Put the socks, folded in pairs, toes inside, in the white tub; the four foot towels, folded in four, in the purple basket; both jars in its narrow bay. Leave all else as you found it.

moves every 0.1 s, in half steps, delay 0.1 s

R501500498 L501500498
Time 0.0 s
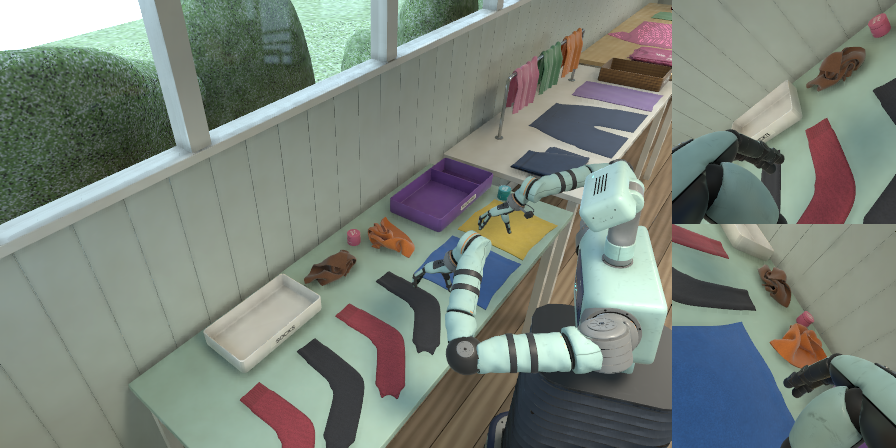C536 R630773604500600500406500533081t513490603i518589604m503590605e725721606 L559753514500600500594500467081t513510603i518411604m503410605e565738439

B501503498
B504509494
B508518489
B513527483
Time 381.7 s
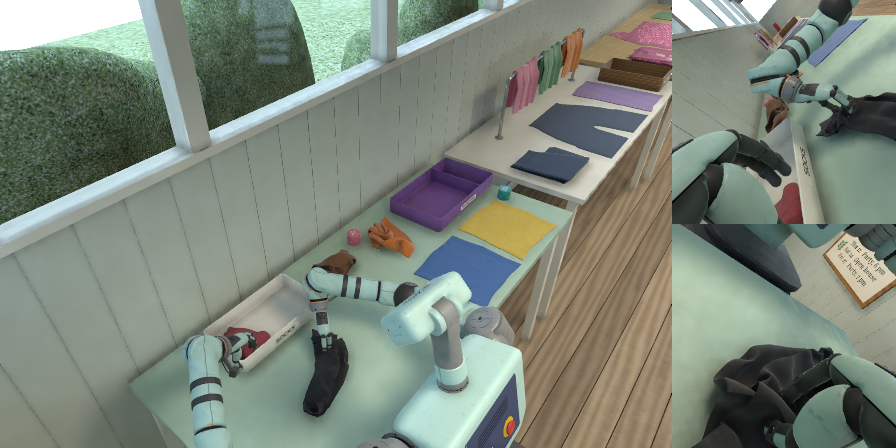C536 R478806509501600495510495401003t514535602i517551605m504551605e543771522 L425771471508598516457518412052t513493605i518428605m503428605e433749378

R503466479494500500500
R503464472494500500500
R505464470494500500500
R504466468492500500500e495496497
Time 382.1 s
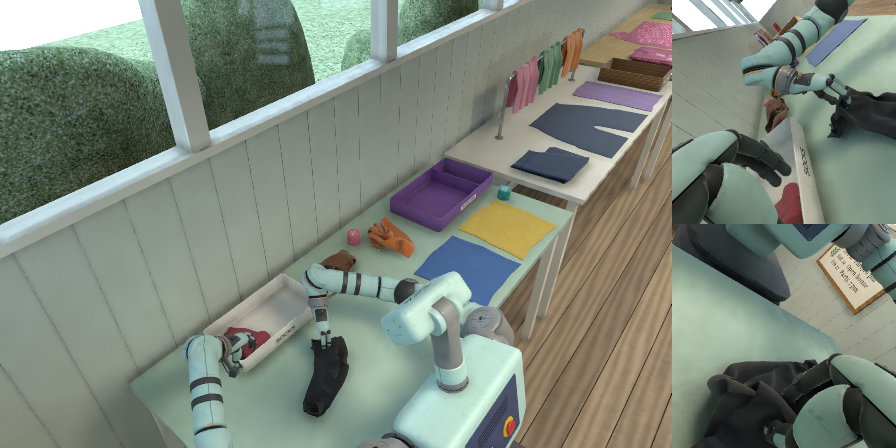C536 R478799505501600492510492401003t514535602i517551605m504551605e543769523 L425771471508598516457518412052t513493605i518428605m503428605e433749378

R504468468491500498500e495498495
R505470470493500498500
R503472472494500500500
R503474472494500500500
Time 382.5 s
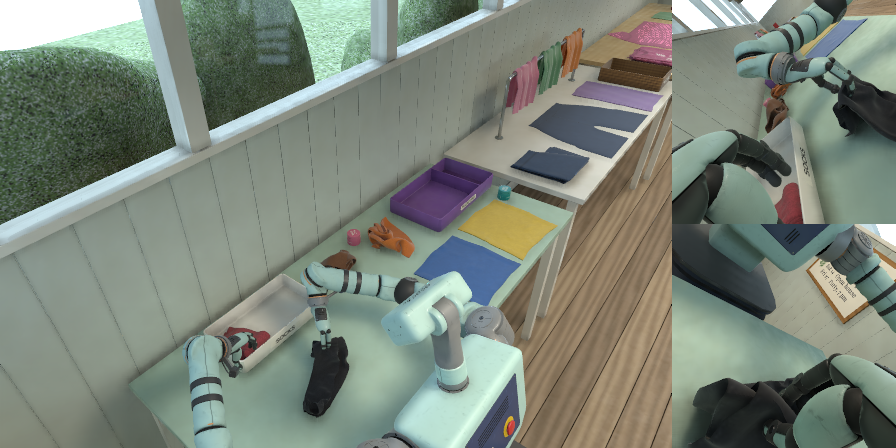C536 R479791498502599486510486401003t514535602i517551605m504551605e543767523 L425771471508598516457518412052t513493605i518428605m503428605e433749378

R505476470494502500500
R506476469494502500500
R506478469494502500500
R505480470494502500500
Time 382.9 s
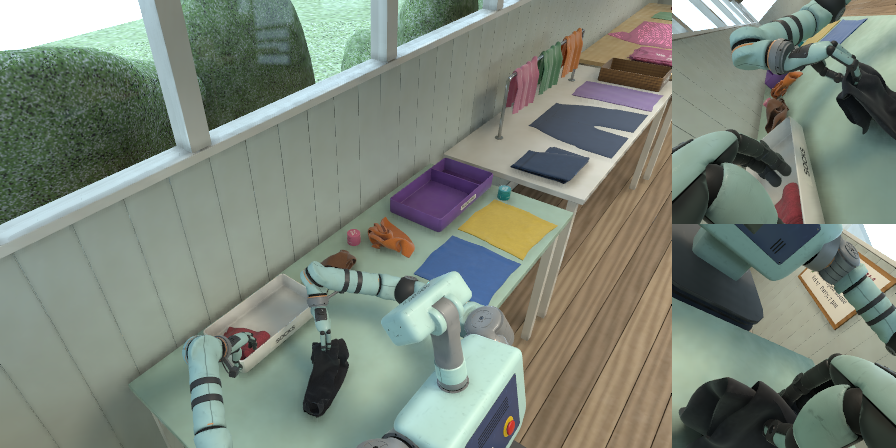C536 R479785491502598482509482402003t514535602i517551605m504551605e542767523 L425771471508598516457518412052t513493605i518428605m503428605e433749378

R505480470494504500500
R506484476494504500500
Rt501512495
hold
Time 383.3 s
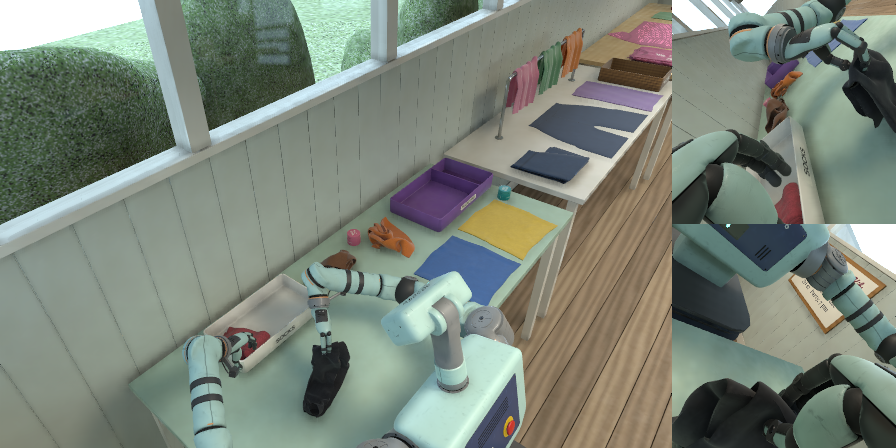C536 R480781485502598479506479403003t514535602i517551605m504551605e543767523 L425771471508598516457518412052t513493605i518428605m503428605e433749378

hold
hold
hold
hold
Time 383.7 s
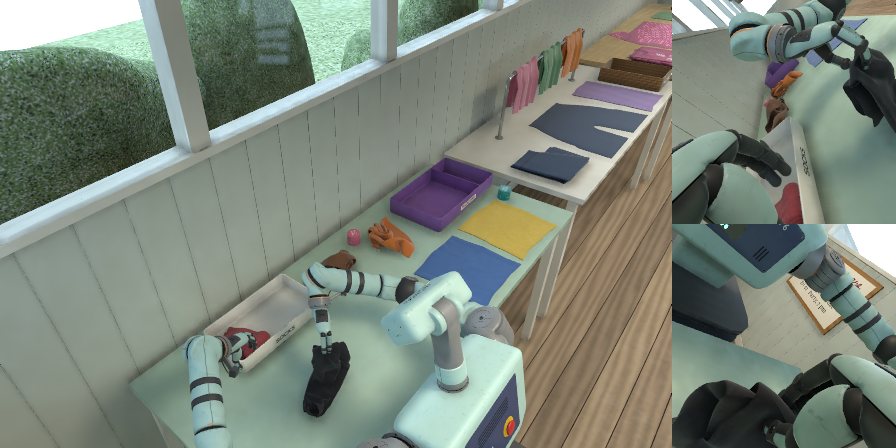C536 R480781485502597477506477403003t514535602i517551605m504551605e543767523 L425771471508598516457518412052t513493605i518428605m503428605e433749378

hold
hold
hold
hold
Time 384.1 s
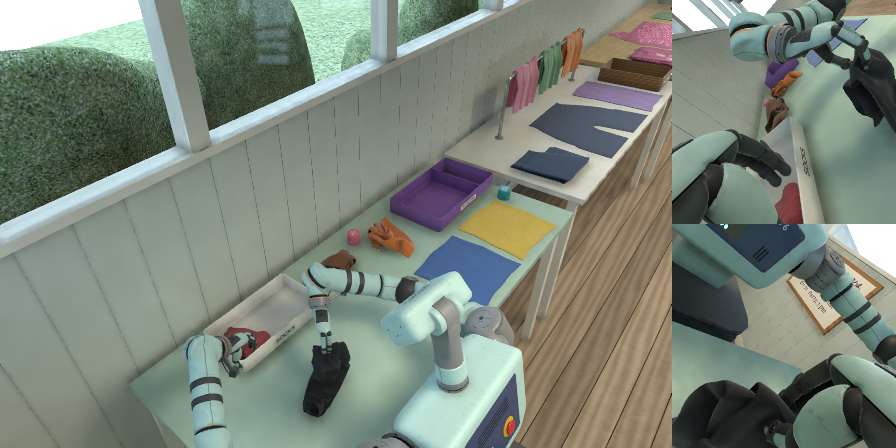C536 R480781485502597477506477403003t514535602i517551605m504551605e543767523 L425771471508598516457518412052t513493605i518428605m503428605e433749378

hold
R502508506498500501500
R501518512
R500520515496500501500
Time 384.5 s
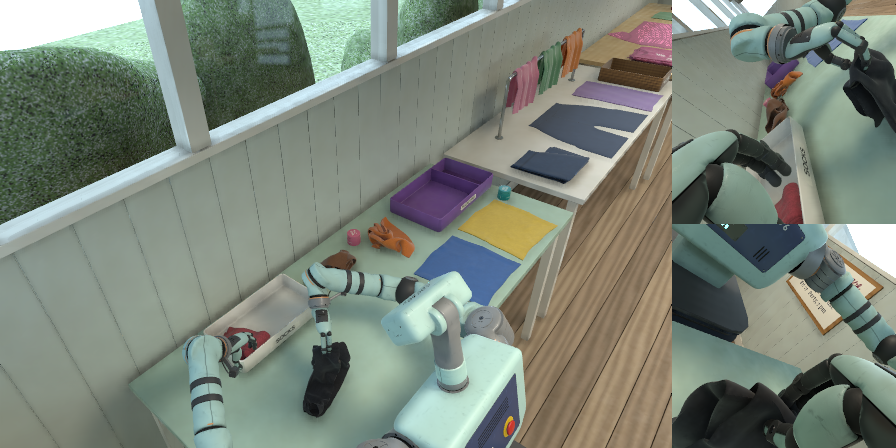C536 R480782485502597477506477403003t514535602i517551605m504551605e543768523 L425771471508598516457518412052t513493605i518428605m503428605e433749378

R500520515
R500518516498500501500
R500516516
R500516516
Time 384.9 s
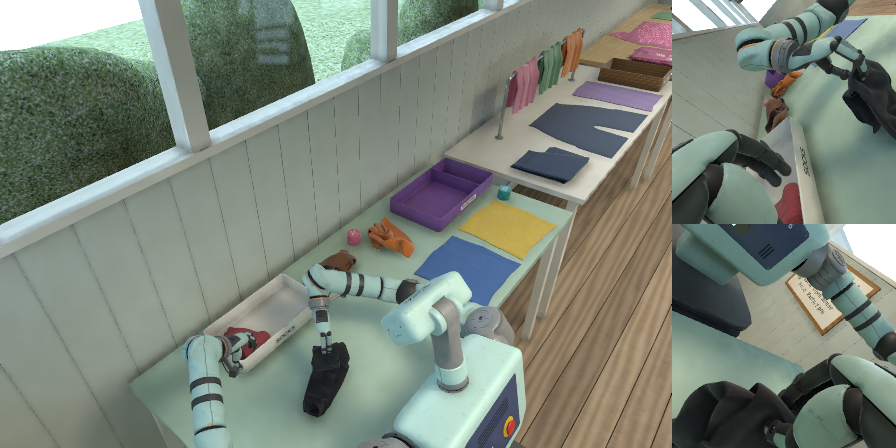C536 R480786489502597475506475403003t514535602i517551605m504551605e544770523 L425771471508598516457518412052t513493605i518428605m503428605e433749378

R501516518501500502500
R501516518499500504500
R501514520500502506500
R501514520502502506500
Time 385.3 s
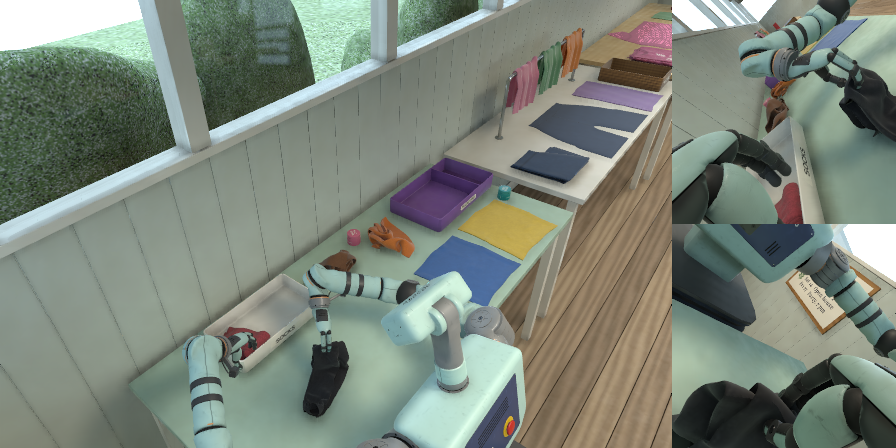C536 R479790493500597474507474404003t514535602i517551605m504551605e544771523 L425771471508598516457518412052t513493605i518428605m503428605e433749378

R501514520502502506500
R501514520500502508500
R500516523500502506500
R500518523500502506500
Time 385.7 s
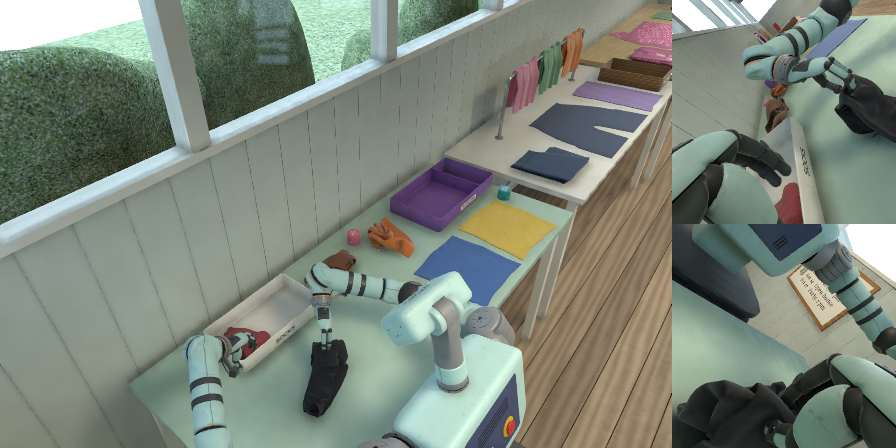C536 R479793498495596474506474404003t514535602i517551605m504551605e546773524 L425771471508598516457518412052t513493605i518428605m503428605e433749378

R500516523
R500516525499500504500
R501518527500502506500
R501518527502502506500
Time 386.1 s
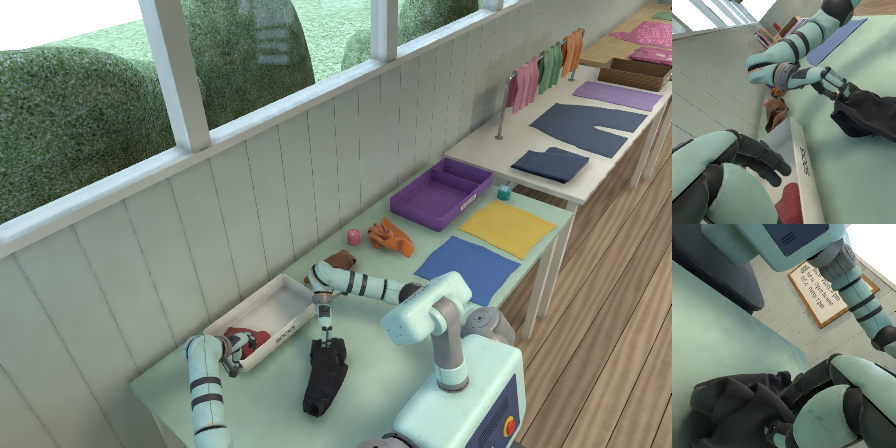C536 R478797503491596473507474404003t514535602i517551605m504551605e547774523 L425771471508598516457518412052t513493605i518428605m503428605e433749378

R499518527501500504500
R499518527501502504500
R500518525501502504500
R500518525501500504500
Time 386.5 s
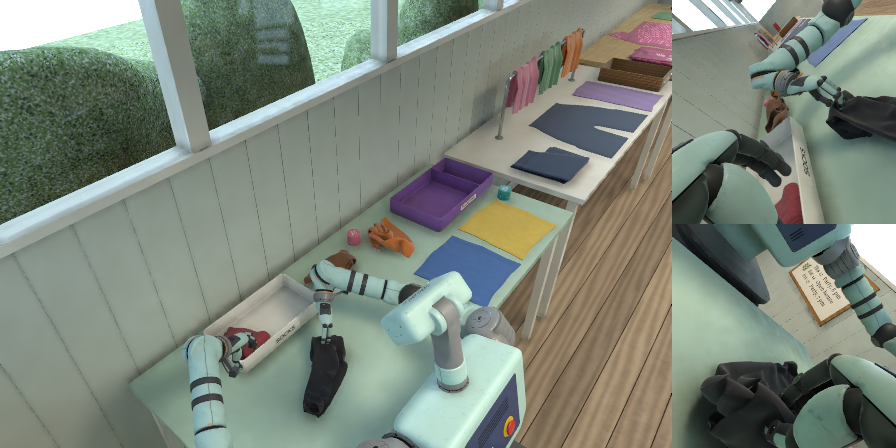C536 R478801510487596474506474404003t514535602i517551605m504551605e547775523 L425771471508598516457518412052t513493605i518428605m503428605e433749378

R500516523501500504500
R500516523501502504500
R499514521501502504500
R499512521501500504500
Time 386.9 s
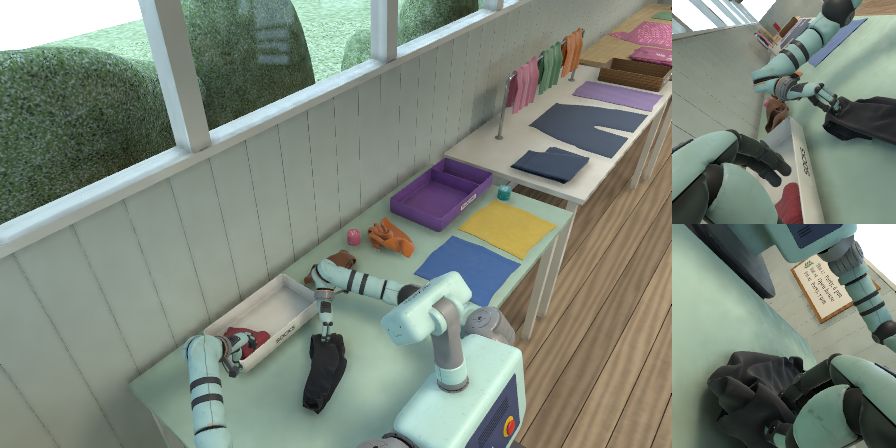C536 R477805515484595474506474404003t514535602i517551605m504551605e546775523 L425771471508598516457518412052t513493605i518428605m503428605e433749378

R501512518503500503500
R501512518503502503500
R500512516
R501508510502500501500
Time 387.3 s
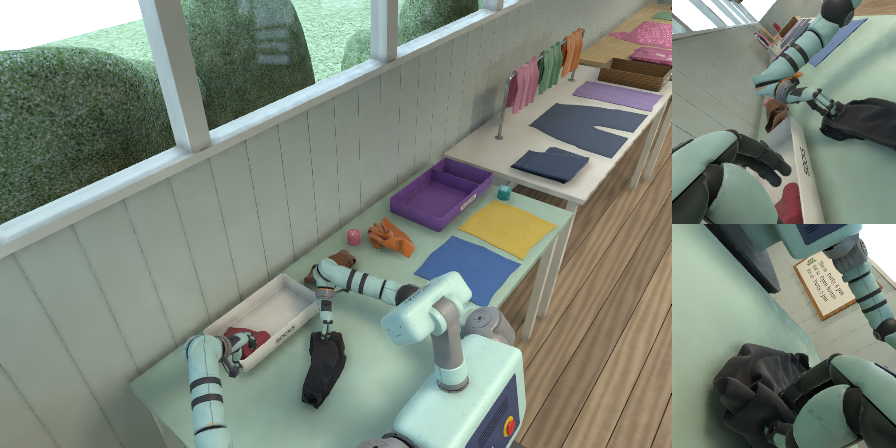C536 R477808520482595474506475403003t514535602i517551605m504551605e544774522 L425771471508598516457518412052t513493605i518428605m503428605e433749378

hold
hold
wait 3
R501498498
hold
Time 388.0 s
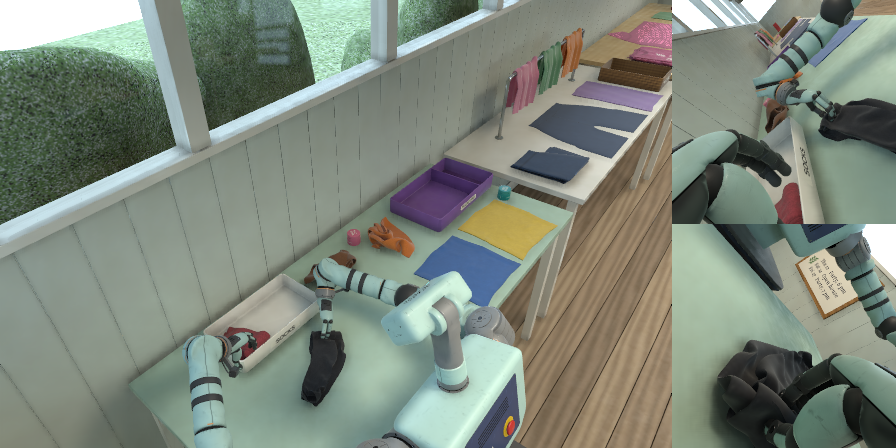C536 R476809522481595475506476403003t514535602i517551605m504551605e544773522 L425771471508598516457518412052t513493605i518428605m503428605e433749378

hold
hold
R504482474501500496500 L500498494502496499500
R505464449502498491500 L499496488505492497500
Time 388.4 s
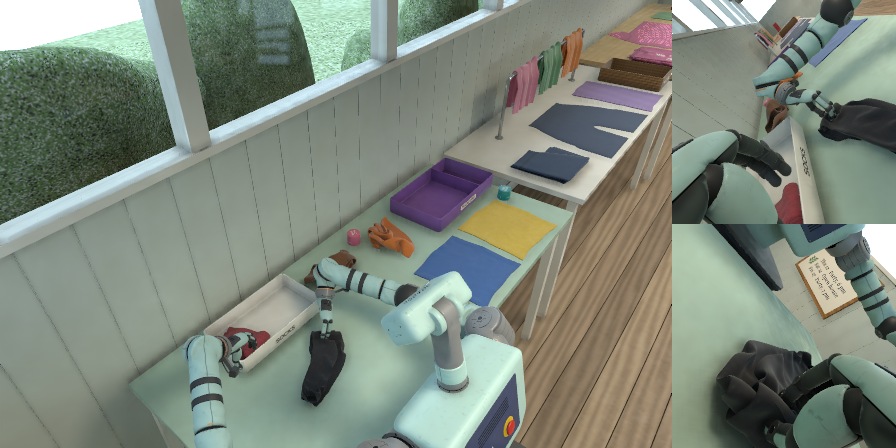C536 R476808521482595476506476403003t514535602i517551605m504551605e544773522 L425771471508598516457518411052t513493605i518428605m503428605e433749378

R506458445504496491500 L498494484507490496500
R505458449504498491500 L498494484509490496500
R506456451502498491500 L498494486510490497500
R505454455500498492500 L498496486508488498500
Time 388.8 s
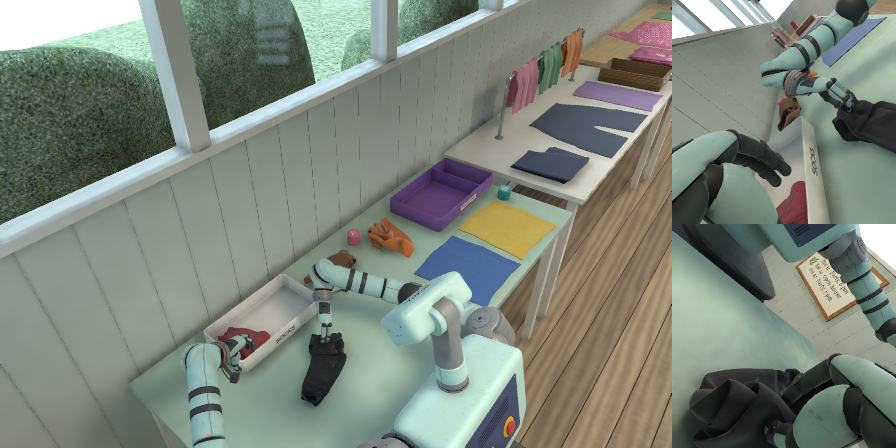C536 R477799509489597479506479402003t514535602i517551605m504551605e546773523 L424769468509597523465525410052t513493605i518428605m503428605e433750373

R504454460500498492500 L500496485507488496500
R503454464500498494500 L500496485510488497500
R504452468500500494500 L498496484510486497500
R503450472498504494500 L498496484512486497500
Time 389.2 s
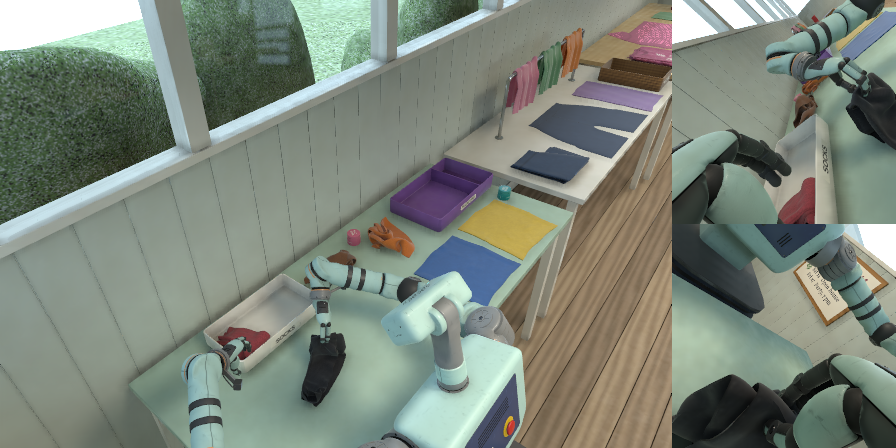C536 R478788501495598480506480402003t514535602i517551605m504551605e545769525 L424768465508595530474531409052t513493605i518428605m503428605e434750366

R504448474499506496500 L497494482512486497500
R504444474499508496500 L497496482512484497500
R504444474499512496500 L499496482512484497500
R504444476499514496500 L499496482512484499500
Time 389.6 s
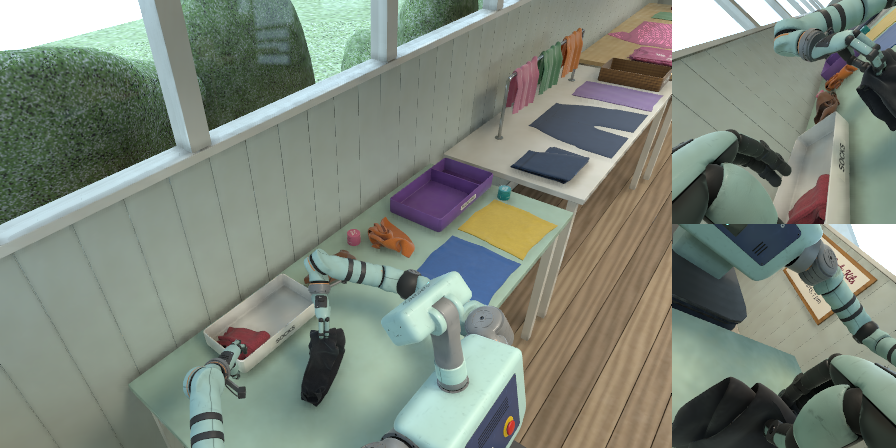C536 R478776495497598480500480402003t514535602i517551605m504551605e544763526 L423767462506592539486540409052t513493605i518428605m503428605e436750357

R504446482499516496500 L497496482510484499500
R502450485499518496500e501484504 L498498484510484499500
R503454489498518499500 L500498485510486499500e511486470
R502458493498518501500 L501498487508488500500
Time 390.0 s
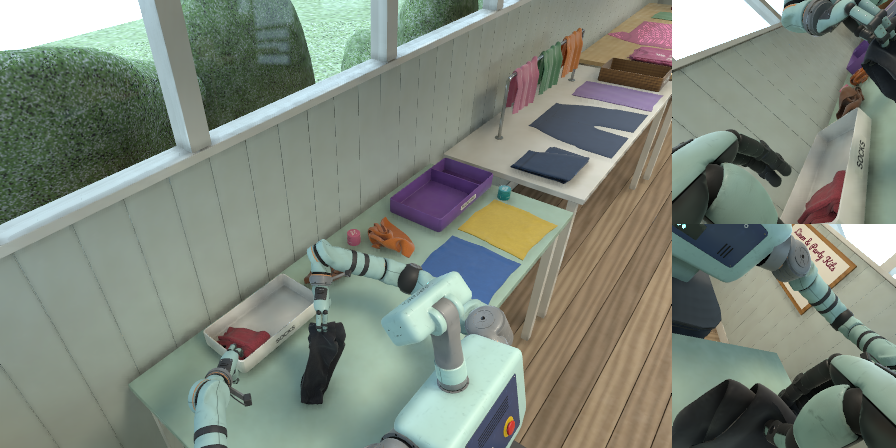C536 R479764491497598480487480403003t513535602i517551605m504551605e545757527 L422766459502588547497547412052t513493605i518428605m503428605e438749349

R504464499500518500500 L501498487508488500500
R504468501500520500500 L503498489508488500500
R503468505498522501500 L503498489506488500500
R503468510498524501500 L504498491506490500500
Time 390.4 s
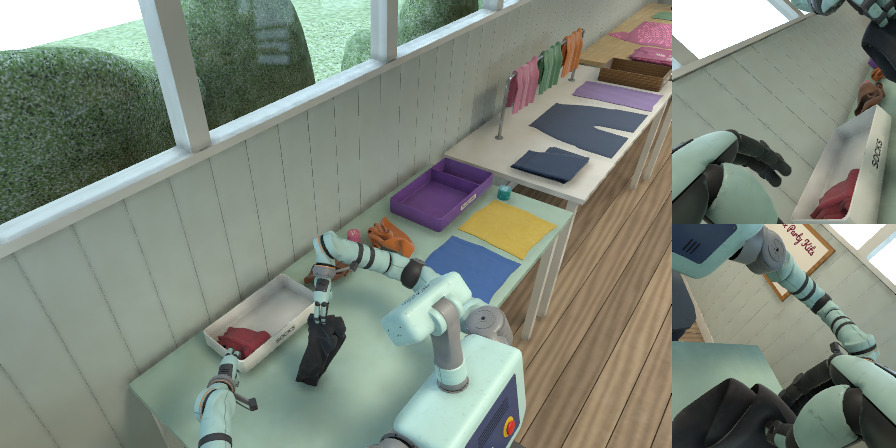C536 R479756491494598480472480406003t513535602i517551605m504551605e547754529 L421766456497585553506553415052t513493605i518428605m503428605e441746344

R503472512498526501500 L504498491506490500500
R504474514498530501500 L503498489506488500500
R504474514499530502500 L504498491507490502500
R502474516499530502500 L504498491507492502500
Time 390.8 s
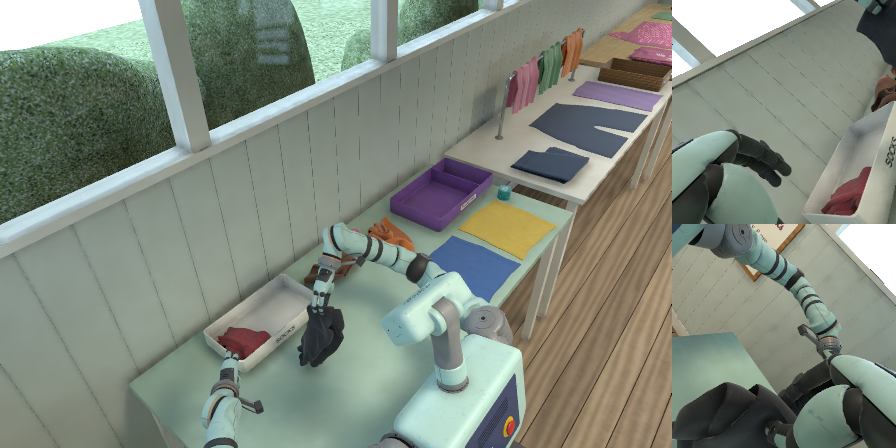C536 R479751493491598481455478413003t513535602i517551605m504551605e551751532 L421765454493583556512556418052t513493605i518428605m503428605e443742340

R502476516498532501500 L504498491506492500500
R502478516498532501500 L504498493504492501500
R502482516499532502500 L505500495502492501500
R502484516501532502500 L505500495502494501500
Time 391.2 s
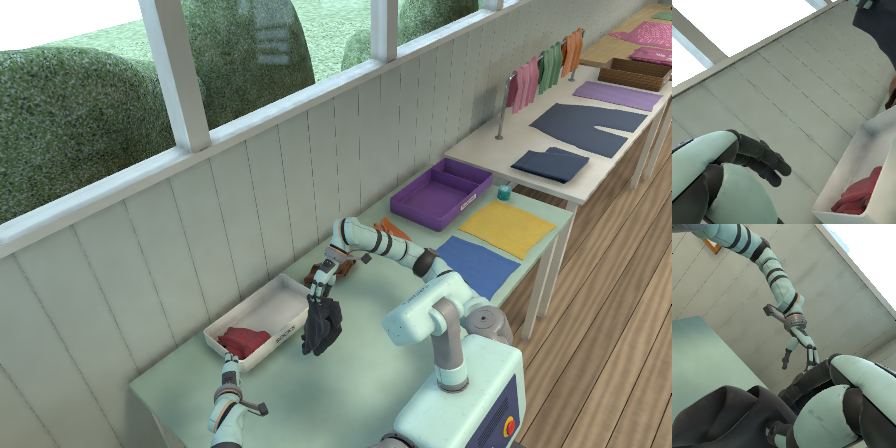C536 R478745498485597483434477429003t512535602i517551605m504552605e557749535 L422765452487580559517560422052t513493605i518428605m503428605e445740337

R500484515501530502500
R499486513499530502500 L501500498502498499500
R499490513499530502500 L502500499502498499500
R501492512499530502500
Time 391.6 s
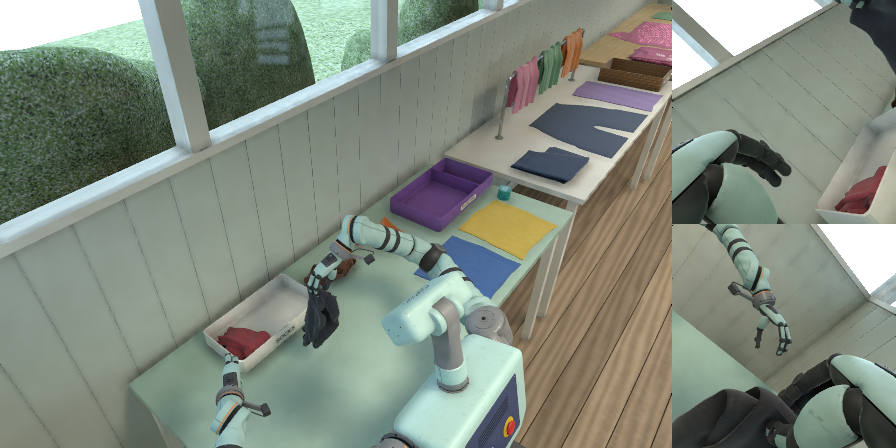C536 R478742501480597486420476445003t512535602i517551605m504552605e562746536 L422765452486579560519561423052t513493605i518428605m503428605e445741336

R501492510501530502500
R499490511501528502500
R497490511501528502500
R497492511499530502500
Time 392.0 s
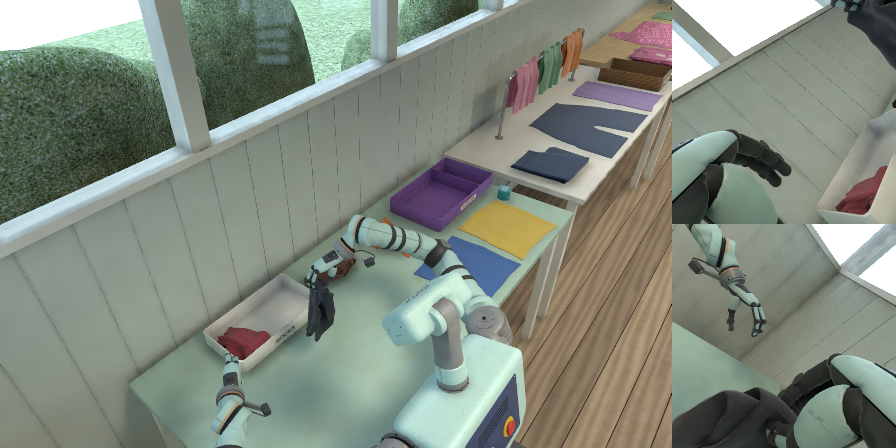C536 R477739504476597491409474467003t512535602i517551605m504552605e565743538 L422765452486579560519562424052t513493605i518428605m503428605e445741336

R499492511499530502500
R499492511501530502500
R497494511501530502500
R496494509501530502500
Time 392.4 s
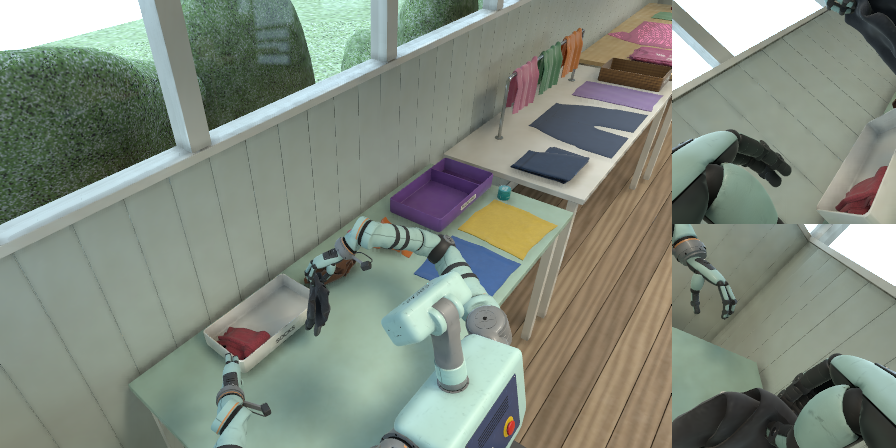C536 R476738507473596497404473489003t511535602i517551605m504552605e568739538 L422765452486579560519562424052t513493605i518428605m503428605e445741336

R497494511501530502500
R497494511501530502500
R497494511501530502500
R496494509501530502500
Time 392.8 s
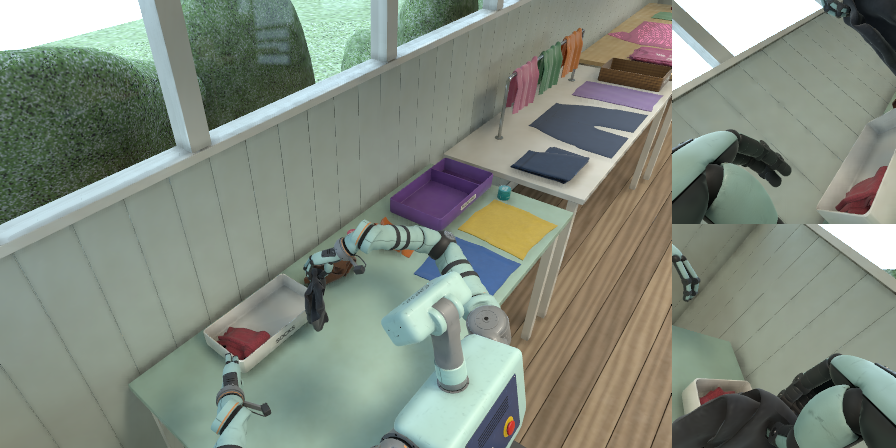C536 R474736510472596503405472511003t511535602i517550605m504552605e568735537 L422765452486579560519562424052t513493605i518428605m503428605e445741336

R494496510501530502500
R494496510501530502500
R494496510502530501500
R494498510503530503500
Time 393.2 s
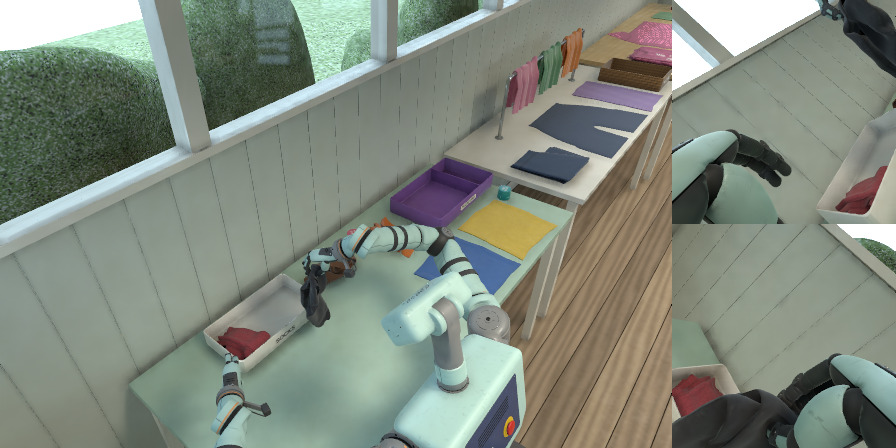C536 R473736513473596510410471533003t511535602i517550604m504552605e566730536 L422765452486579560519562424052t513493605i518428605m503428605e445741336

R492498510501530504500t504512495
R492498510501528502500
R497498505502518501500
hold
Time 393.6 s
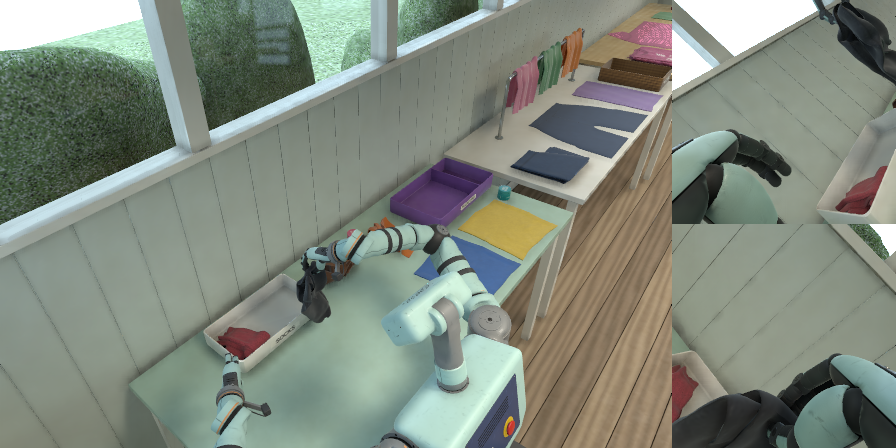C536 R471735515474595516420469551003t510535602i517550604m504552605e562726534 L422765452486579560519562424052t513493605i518428605m503428605e445741336

hold
hold
hold
hold
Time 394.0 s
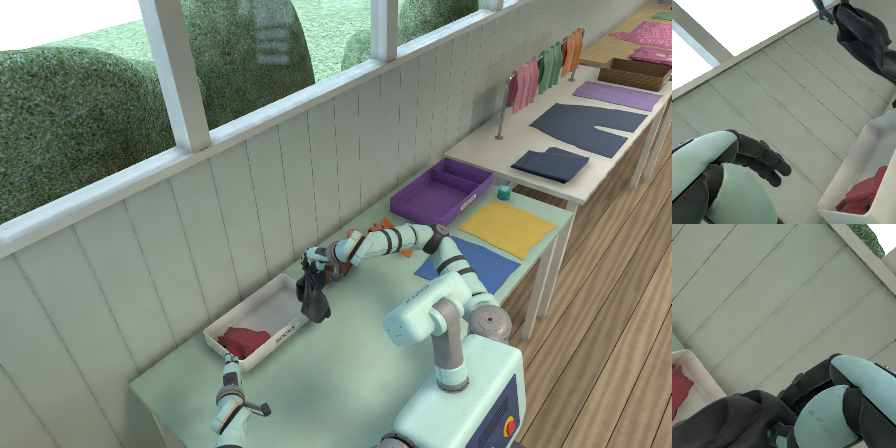C536 R471735515474595517421468552003t510535602i517550604m504552605e561725533 L422765452486579560519562424052t513493605i518428605m503428605e445741336

hold
B502501500
B509503500
R500502500 B518506501
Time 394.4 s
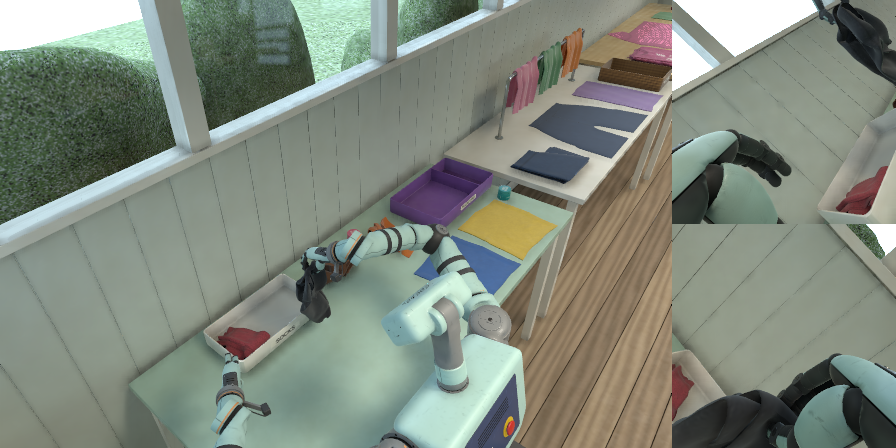C536 R471735515473595518421468552003t510535602i517550604m504552605e561725533 L422764452486579560519562424052t513493605i518428605m503428605e445741336

R495506503499500498500 B520507501
R494504502 B512505500
hold
hold
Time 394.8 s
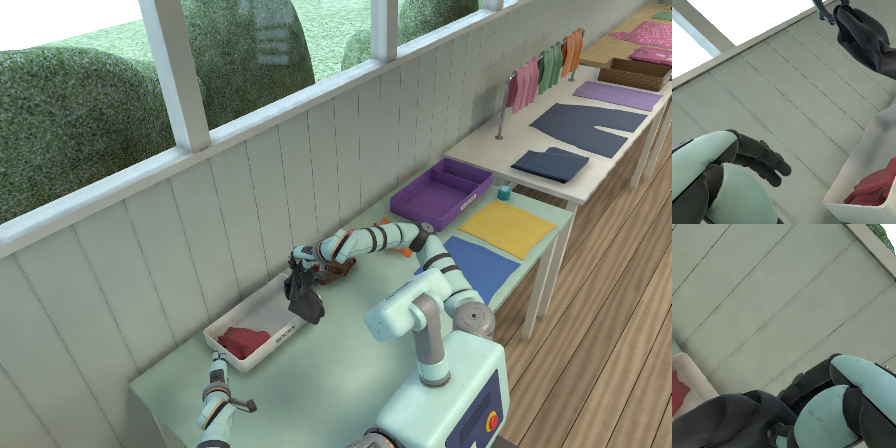C536 R462736519475595517420470552003t510535602i517550604m504552605e554725536 L413766455486579560520561423052t513493605i518428605m503428605e438742339

hold
hold
hold
hold
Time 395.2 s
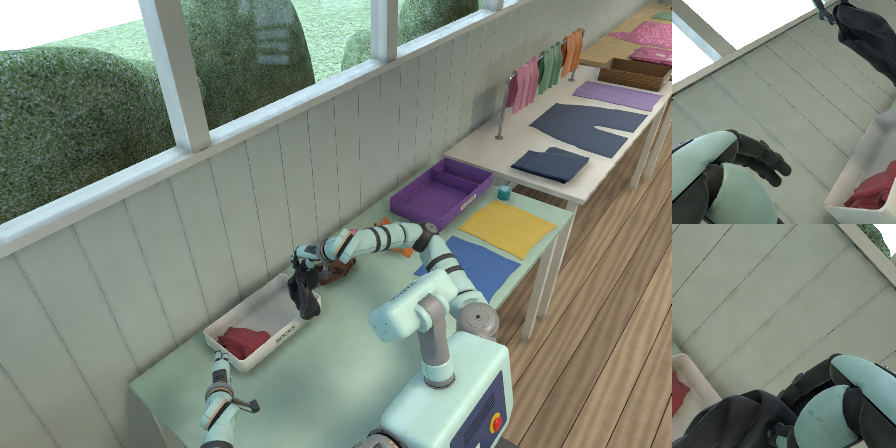C536 R464735518474595517420469552003t510535602i517550604m504552605e554725536 L415765455486579560519562424052t513493605i518428605m503428605e438742339

L505496497
hold
hold
hold
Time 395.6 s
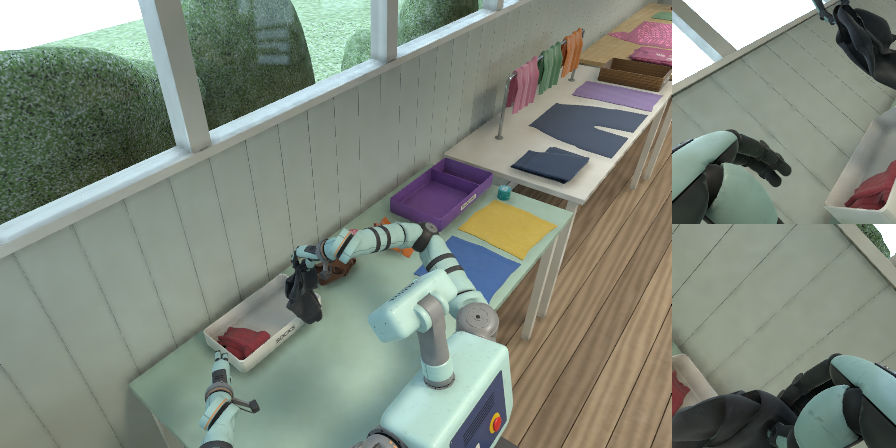C536 R464735518474595517420469552003t510535602i517550604m504552605e554725536 L415764454486579560519562424052t513493605i518428605m503428605e438741339

hold
hold
hold
hold
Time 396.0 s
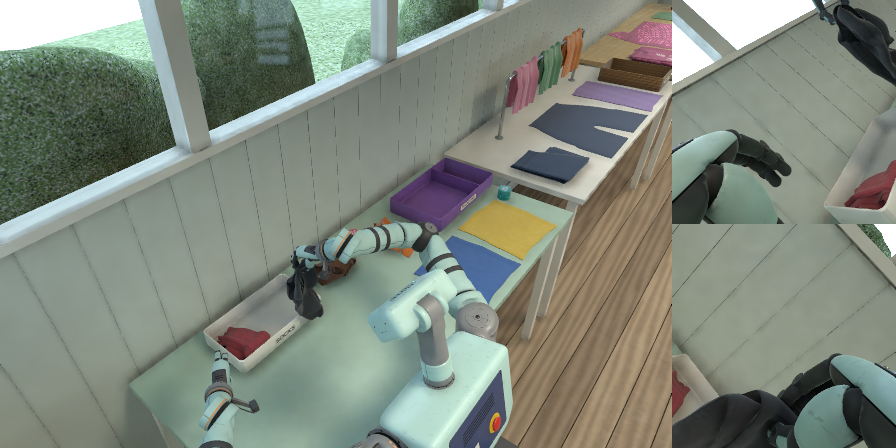C536 R464735518474595517420469552003t510535602i517550604m504552605e554725536 L415764455486579560519562424052t513493605i518428605m503428605e438741339

hold
hold
hold
hold
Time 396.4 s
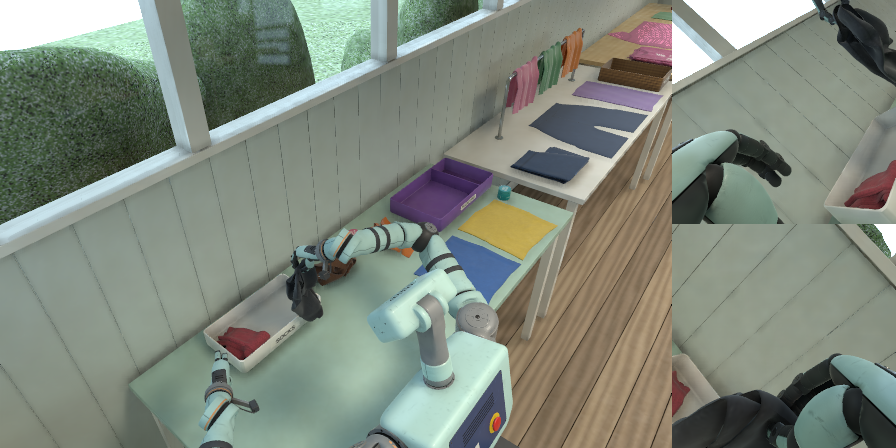C536 R464735518474595517420469552003t510535602i517550604m504552605e554725536 L415765455486579560519562424052t513493605i518428605m503428605e438741339

hold
hold
hold
hold
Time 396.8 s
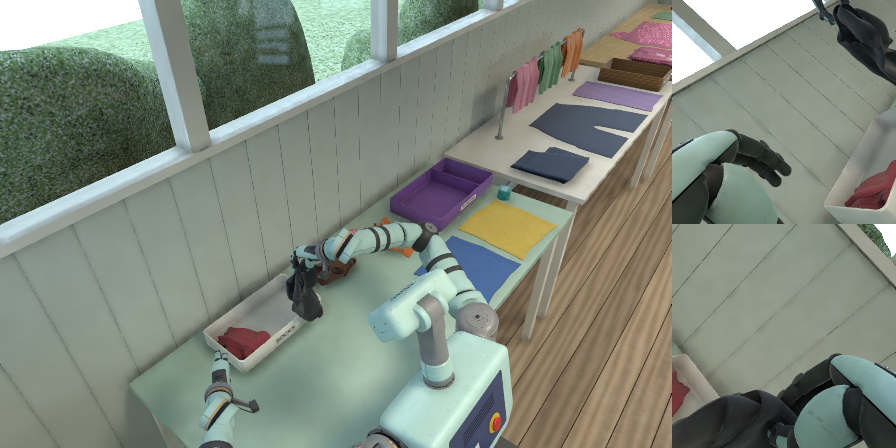C536 R464735518474595517420469552003t510535602i517550604m504552605e554725536 L415765455486579560519562424052t513493605i518428605m503428605e438741339

hold
hold
hold
hold
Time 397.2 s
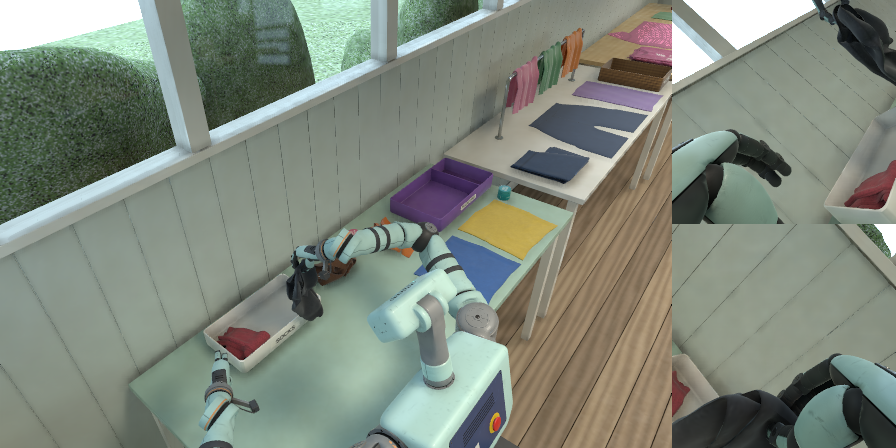C536 R464735518474595517420469552003t510535602i517550604m504552605e554725536 L415765455486579560519562424052t513493605i518428605m503428605e438741339

hold
hold
R488500511501500502500
R476500525503500503500
R472500528503500503500
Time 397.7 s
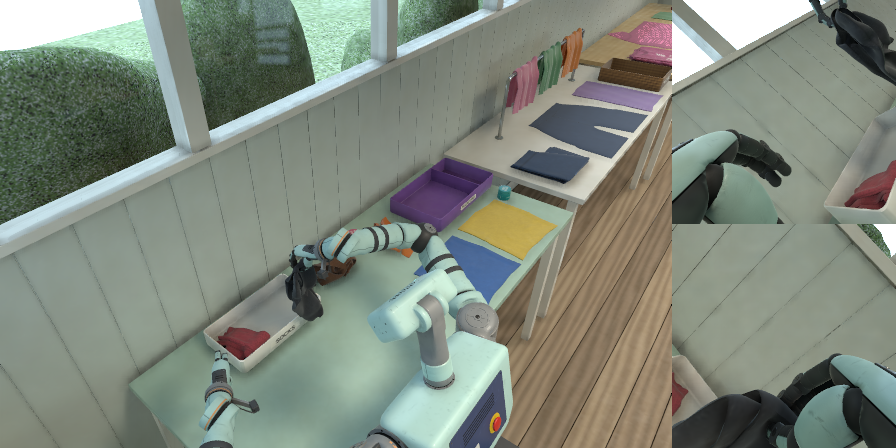C536 R461735520474595518420468552003t510535602i517550604m504552605e553726536 L415764454486579560519562424052t513493605i518428605m503428605e438741339

R472500526503500503500
R474500526503500505500
R474498526503500505500
R474500526503500505500
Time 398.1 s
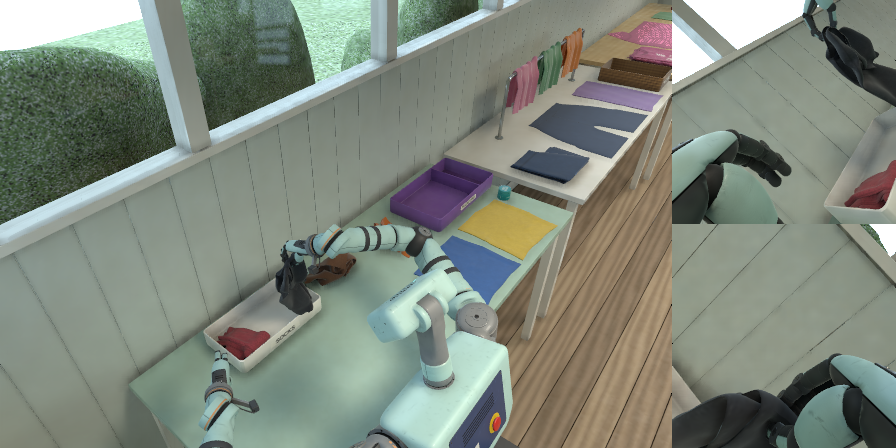C536 R455735526471594519421465551003t510535602i517550604m504552605e550728535 L415764455486579560519562424052t513493605i518428605m503428605e438741339

R476500525
R475500523503500505500
R475502523503500505500
R477506523503500505500
